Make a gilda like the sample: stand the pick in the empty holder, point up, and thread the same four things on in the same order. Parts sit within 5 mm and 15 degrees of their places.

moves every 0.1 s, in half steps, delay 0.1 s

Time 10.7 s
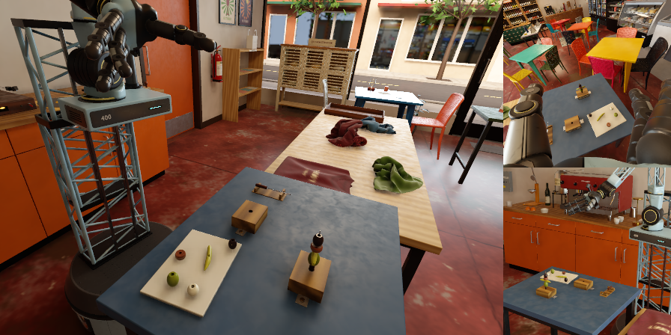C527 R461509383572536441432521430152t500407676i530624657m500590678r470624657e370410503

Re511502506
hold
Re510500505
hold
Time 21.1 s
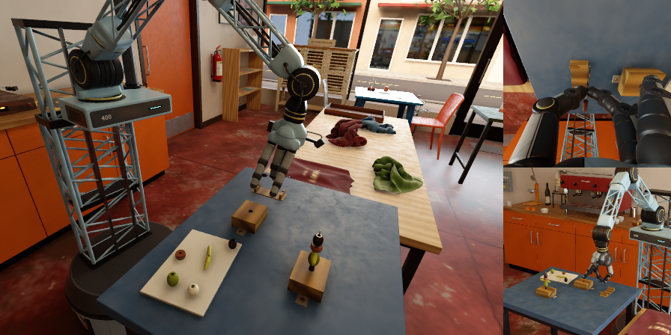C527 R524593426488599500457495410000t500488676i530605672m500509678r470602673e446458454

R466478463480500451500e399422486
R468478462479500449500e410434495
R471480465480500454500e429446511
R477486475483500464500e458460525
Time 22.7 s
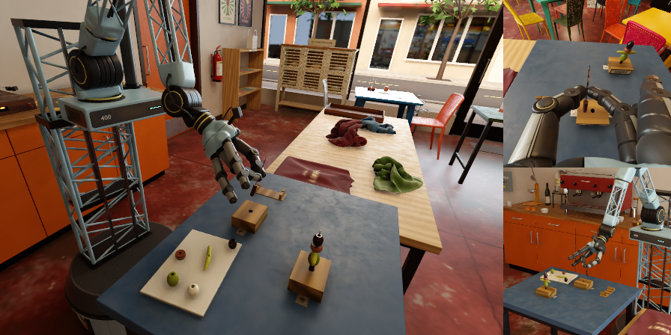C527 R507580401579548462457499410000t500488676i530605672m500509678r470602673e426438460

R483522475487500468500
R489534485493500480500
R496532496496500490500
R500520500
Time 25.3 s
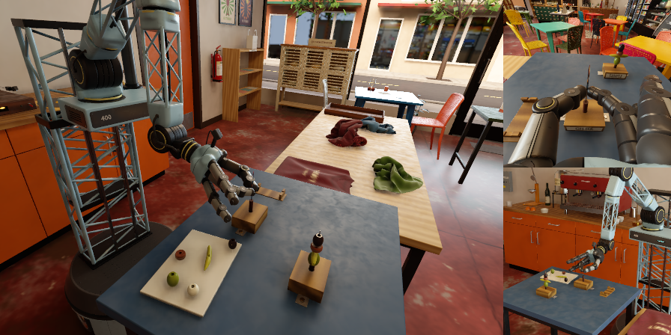C527 R503590398586532459457500410000t500488676i530605672m500509678r470602673e436454446

R500504500
R500506500
R499508501
R499510501497500500500
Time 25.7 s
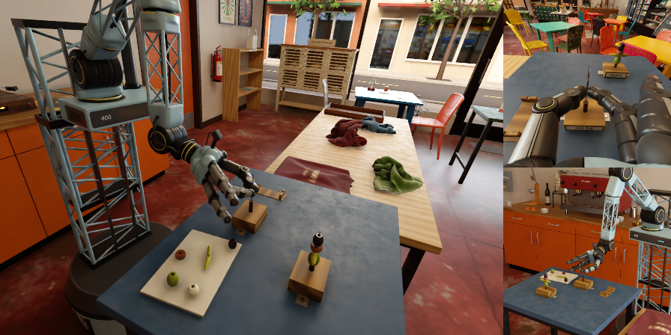C527 R503591398586532459457500410000t500488676i530605672m500509678r470602673e436455445

R499510501
R500510503499500499500
R500510500499500499500
R500510500
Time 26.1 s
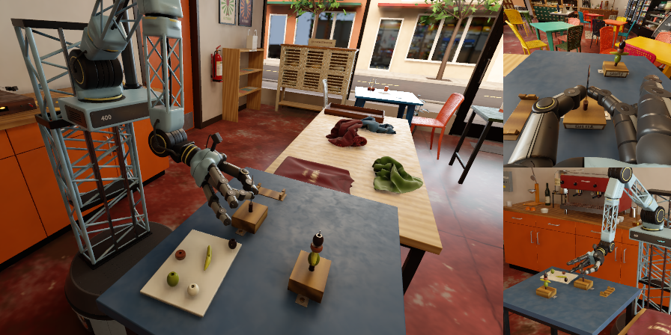C527 R503593399586531459457499410000t500488676i530605672m500509678r470602673e438457444

R500510500497500500500
R500506503
hold
R500502500
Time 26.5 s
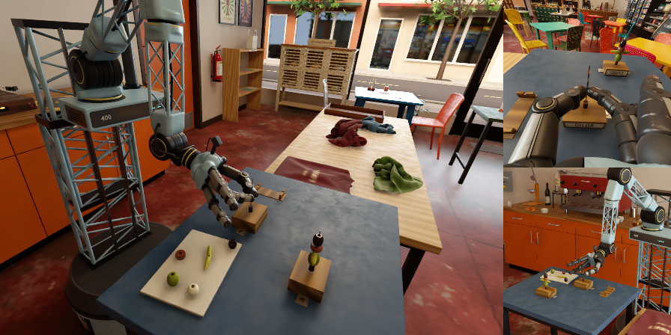C527 R503595399586531459457498410000t500488676i530605672m500509678r470602673e439459443

hold
hold
Rt500503499i500503498m500496498
Rt500499500i500501500m500499500
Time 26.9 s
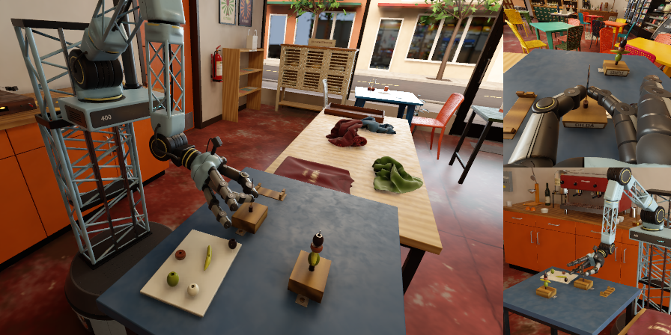C527 R503595399586531459457498410000t500488676i530605672m500509679r470602673e440459443

Rm500501500
Rt500499500
Rt500499500i500501500m500501500
Rt500499500m500501500r500501499
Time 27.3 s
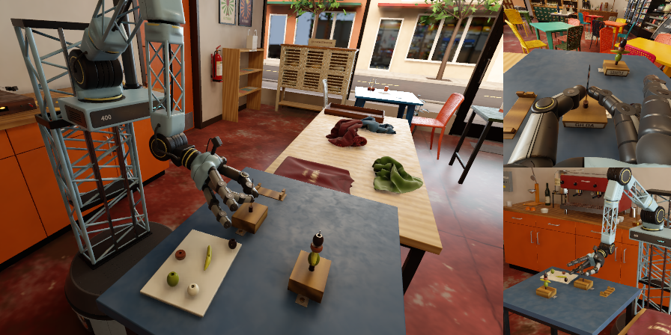C527 R503595399586531459457498410001t500486676i530606672m500511679r470602673e440459443

Rt500495499i500502499m500505499r500503498
Rt500493499i500509494m500507499r500513492
Ri500507495r500516490
Rt500496500i500512491r500516489
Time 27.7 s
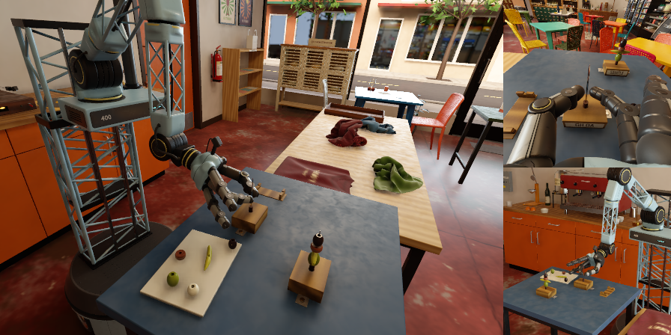C527 R503595399586531459457498410010t500482676i530610669m500516678r470609669e440459443

Ri500512490r500511491
Ri500509493
Ri500507494r500504496
Rr500505496
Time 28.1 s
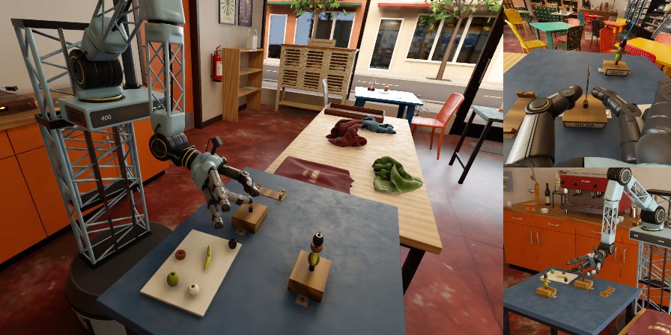C527 R503595399586531459457498410015t500480676i530622660m500518678r470620661e440459443

hold
hold
R484494506t500496500m500504500r500501499
R465488512t500493500m500507500
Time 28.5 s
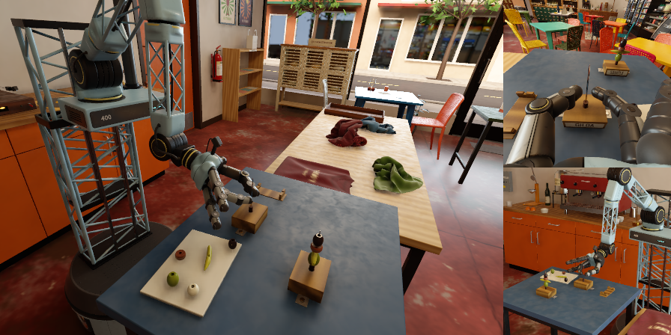C527 R503595399586531459457498410015t500479676i530624657m500518678r470625657e440459443

R446484509501504501500t500491500m500509500e483478505
R435486494504508504500e477472504
R440494460508516509500e469472498
R447504426511522512500e466474495
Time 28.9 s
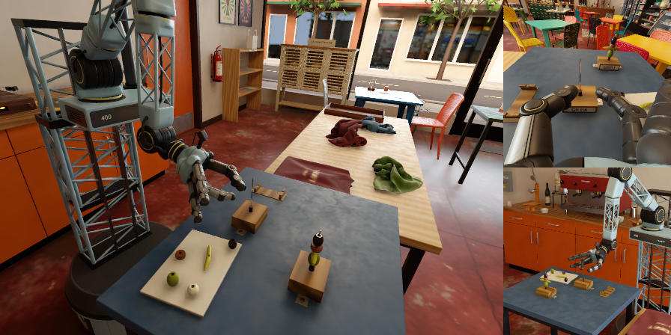C527 R490593397582535454451499413033t500471676i530624657m500527678r470625657e434454443

R454508407512524513500e469476496
R455508408512526516500
R455506408512528516500
R455506408512528516500
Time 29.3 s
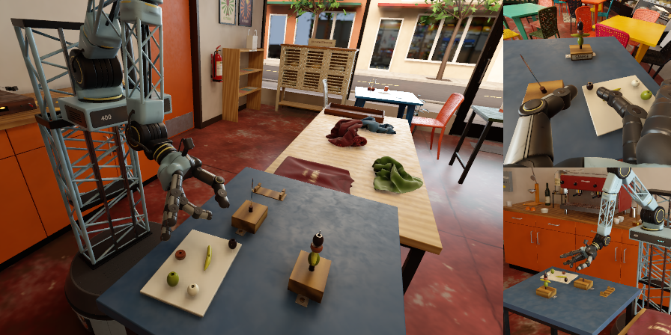C527 R481595380570545445438500421034t500470676i530624657m500528678r470625657e429450442

R455508408513526518500
R456508410512526516500e486490499
R458506417511524515500e494496500
R463506426511522515500e497498500
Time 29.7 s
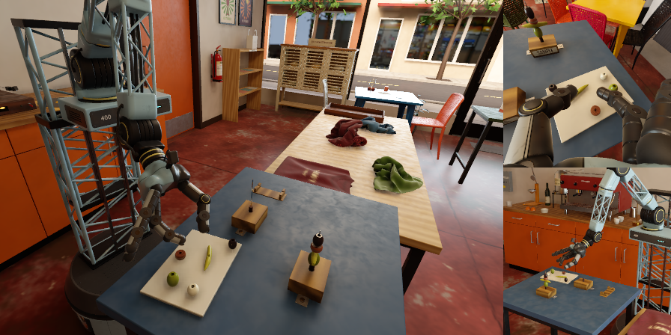C527 R469597358551559437423499436034t500470676i530624657m500528678r470625657e424448441

R471504438508518512500
R477504454505514509500
R486502470504510507500
R492500483
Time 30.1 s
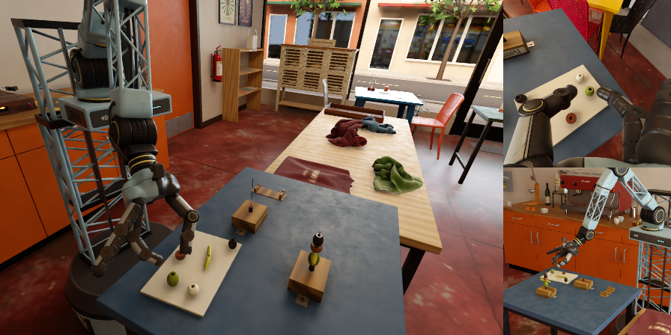C527 R464598347541565436417497444034t500470676i530624657m500528678r470625657e423448439

R496500493501504501500
hold
R501500499
hold
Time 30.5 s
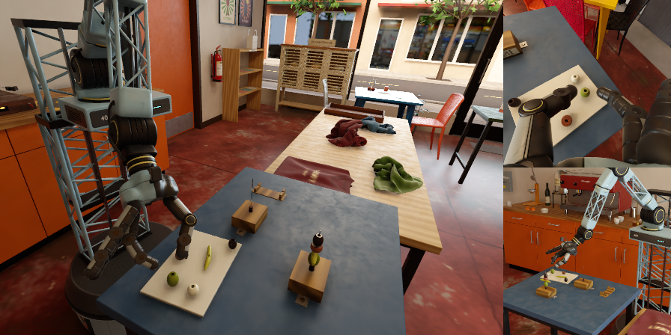C527 R463598346539566435416497446034t500470676i530624657m500528678r470625657e423448439

hold
hold
R505510493
R511520488
R512532486
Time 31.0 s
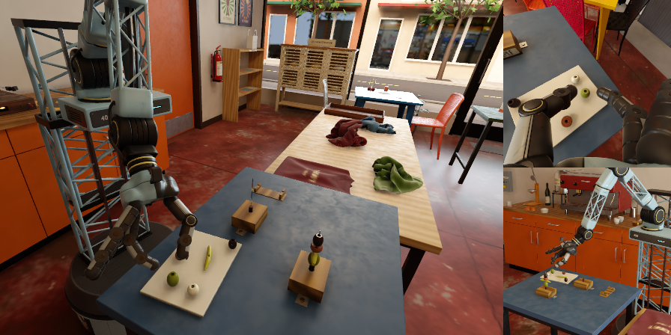C527 R464599345539566435416497446034t500470676i530624657m500528678r470625657e425450438

R510536491
R504532496
R501526499
R500518500
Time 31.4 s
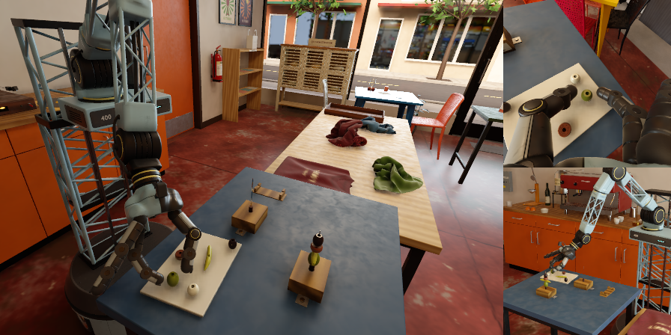C527 R466607343539566436416497446034t500470676i530624657m500528678r470625657e428456434

R500514500e513512499
hold
R500502500
hold
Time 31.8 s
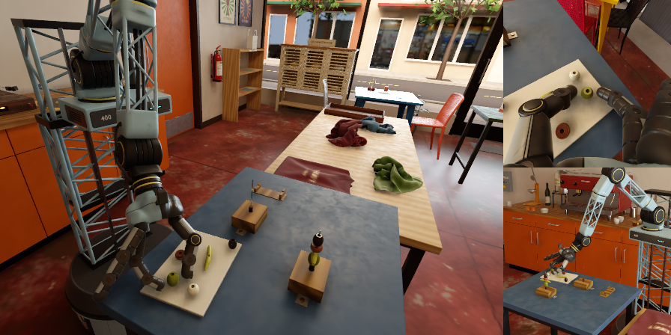C527 R466609343539566436416497446034t500470676i530624657m500528678r470625657e429457434

hold
Rt500502500m500498500
Rt500505500m500495500
hold
Rt500505500m500495500
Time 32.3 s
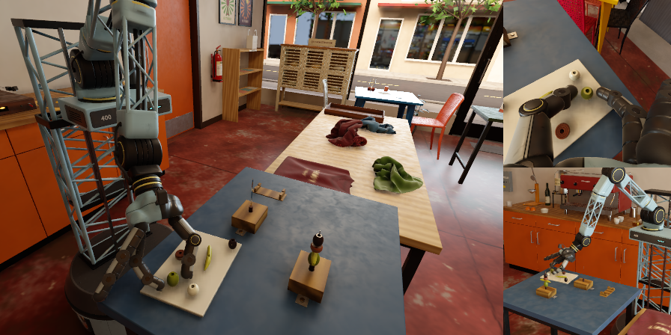C527 R466609343539566435416497446029t500473676i530624657m500525678r470625657e429457434

Rt500505500m500495500
Rt500505500m500495500
Rt500505500m500495500
Rt500501499m500497499
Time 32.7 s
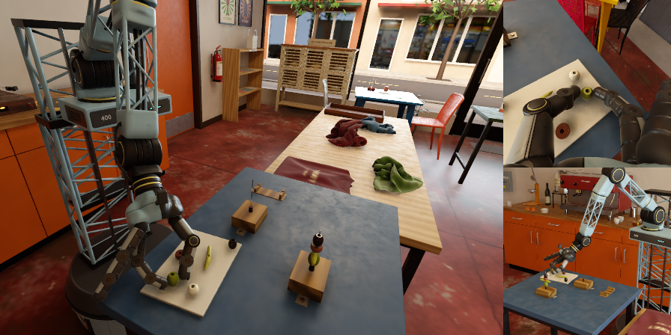C527 R466609343539566435416497446020t500477676i530624657m500521678r470625657e429457434

Rt500503498i500497503m500494497r500495504
Ri500494505r500493506
Rt500505499i500492507m500493498r500493506
Ri500493505r500492506
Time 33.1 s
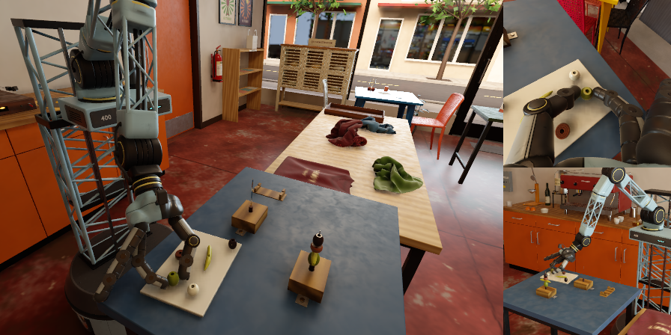C527 R466609343539566435416497446019t500477675i530622660m500520678r470621660e429457434

Ri500494505r500492506
R500496500
R500482500i500495504r500494504
R500466503i500499501
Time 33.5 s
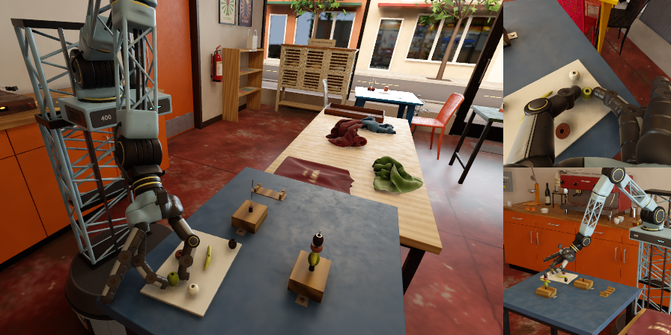C527 R466609343539566435416497446019t500478676i530615665m500520678r470612667e429457434

R505444512500498500500
R514432522500496500500r500497502
R530436545500492500500
R543448566500486500500
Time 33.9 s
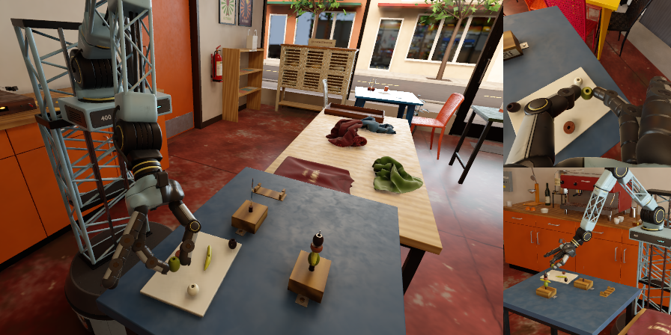C527 R468596347540565436417497444019t500478676i530613667m500520678r470608670e424446442

R550458579501484501500e496460558
R551460580501484501500e500464559
R554462581500486500500e494466554
R553462579500486500500e489468550
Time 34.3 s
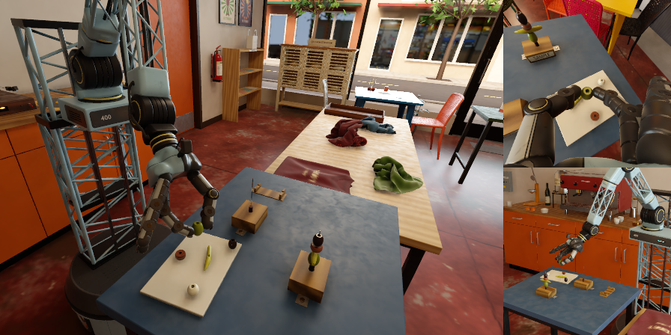C527 R477588361546566441423497436019t500478676i530613667m500520678r470606671e423440452

R551464580500484500500e488470549
R551462580500484500500e485472549
R551462580500484500500e485472549
R551462578500486500500
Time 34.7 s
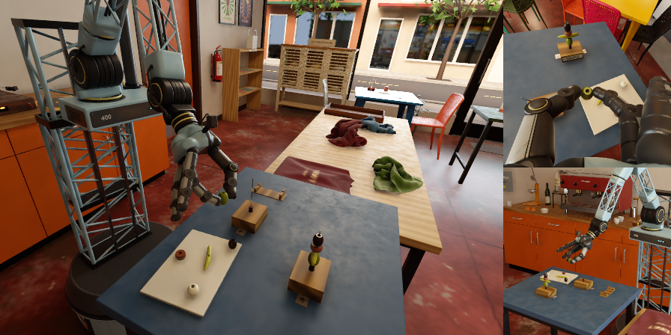C527 R489580379552566446430496428019t500478676i530613667m500520678r470606671e421433463

R549466572501486499500
R542472564501486499500
R534482550500490500500
R529490538500492500500
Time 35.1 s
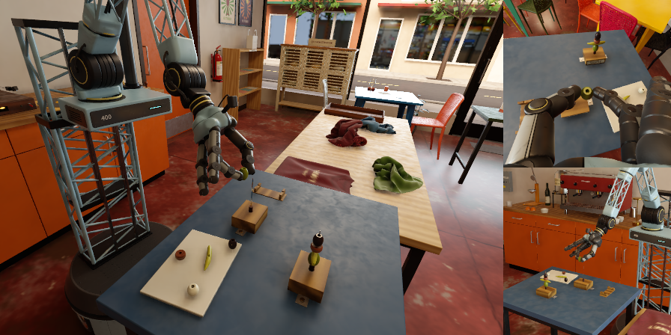C527 R500572395558565452439497421019t500478676i530613667m500520678r470606671e418428473

R522502521
R510508505
R503508497
R501504499
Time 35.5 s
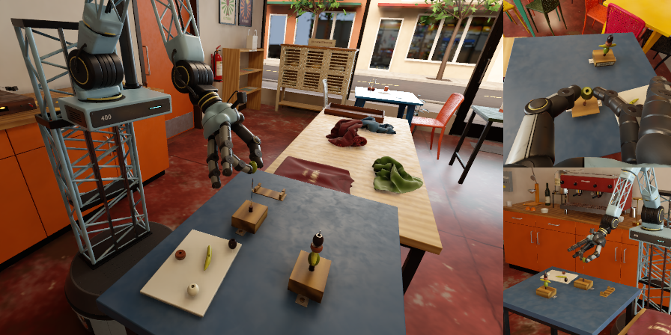C527 R504573399559565453441496420019t500478676i530613667m500520678r470606671e419429473

hold
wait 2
R500502500
R503506497
R503510494
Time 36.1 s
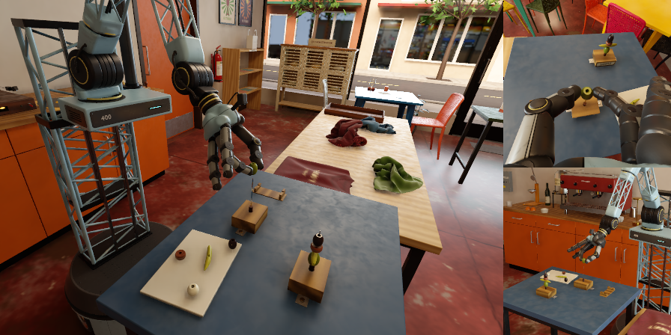C527 R504573399560565453441497420019t500478676i530613667m500520678r470606671e419429473

R503512494
R501510499
R500510500
R500512500
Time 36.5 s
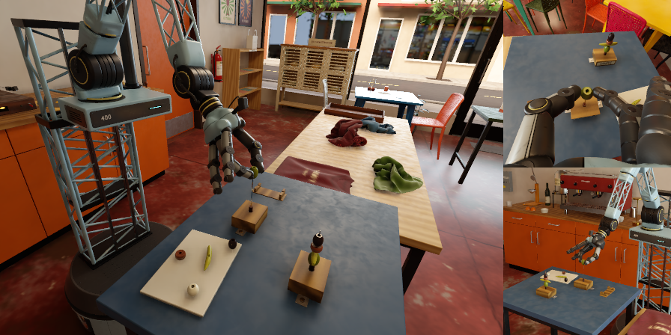C527 R505576398560565453441497420019t500478676i530613667m500520678r470606671e421431472

R500512500
R500510500
R499508501
hold
